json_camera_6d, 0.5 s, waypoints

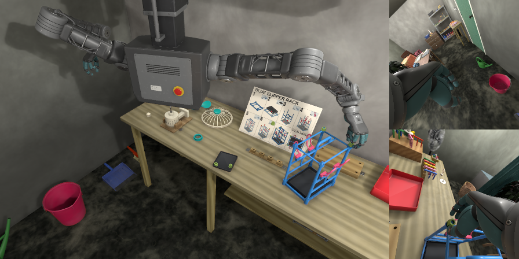R 705 55 1131, 3 78 63, 24 60 -76, 29, tips 15 25 125, 24 69 125, 6 69 126, -10 41 65. L -566 -326 1421, 2 78 63, 56 -53 63, 26, tips 15 -26 124, 24 -68 126, 6 -67 125, -10 -40 66. Base. Camera 1078, -3 -78 -63
{"right": {"position": [0.705, 0.055, 1.131], "rotation": [0.969, -0.178, 0.169, 0.244, 0.603, -0.760], "gripper": 0.029, "thumb": [0.015, 0.025, 0.125], "index": [0.024, 0.069, 0.125], "middle": [0.006, 0.069, 0.126], "ring": [-0.010, 0.041, 0.065]}, "left": {"position": [-0.566, -0.326, 1.421], "rotation": [-0.825, -0.342, 0.450, 0.565, -0.527, 0.635], "gripper": 0.026, "thumb": [0.015, -0.026, 0.124], "index": [0.024, -0.068, 0.126], "middle": [0.006, -0.067, 0.125], "ring": [-0.010, -0.040, 0.066]}, "base": [0.000, 0.000, 0.000]}

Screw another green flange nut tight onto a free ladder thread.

{"right": {"position": [0.703, 0.056, 1.131], "rotation": [0.260, -0.617, 0.743, 0.965, 0.143, -0.219], "gripper": 0.029, "thumb": [0.015, 0.025, 0.125], "index": [0.024, 0.068, 0.125], "middle": [0.006, 0.069, 0.126], "ring": [-0.010, 0.041, 0.066]}, "left": {"position": [-0.566, -0.326, 1.422], "rotation": [-0.825, -0.342, 0.450, 0.565, -0.527, 0.635], "gripper": 0.027, "thumb": [0.015, -0.025, 0.124], "index": [0.024, -0.068, 0.126], "middle": [0.006, -0.068, 0.125], "ring": [-0.010, -0.041, 0.065]}, "base": [0.000, 0.000, 0.000]}
